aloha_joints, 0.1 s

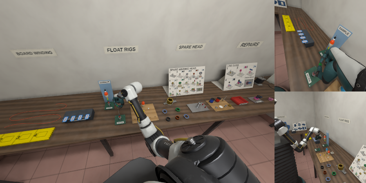R joints 23 9 110 34 -96 5, 509 -175 179, -10 33 -94, 96 27 0, 2, tips 18 33 107, 18 58 108, 6 43 69, -10 41 61, -21 40 55. Torso joints 378. Base. Head -34 40. Camera 71 -51 708, 62 -42 -66, -56 -83 1
[0.401, 0.162, 1.923, 0.600, -1.673, 0.084, 0.02, 0.018, 0.033, 0.107, 0.018, 0.058, 0.108, 0.006, 0.043, 0.069, -0.010, 0.041, 0.061, -0.021, 0.040, 0.055, 0.378, 0.000, 0.000, 0.000, -0.593, 0.703]

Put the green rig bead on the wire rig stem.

[0.340, 0.146, 1.857, 0.578, -1.566, 0.017, 0.00, 0.018, 0.035, 0.106, 0.018, 0.056, 0.107, 0.006, 0.043, 0.069, -0.010, 0.041, 0.062, -0.021, 0.040, 0.056, 0.378, 0.000, 0.000, 0.000, -0.592, 0.702]
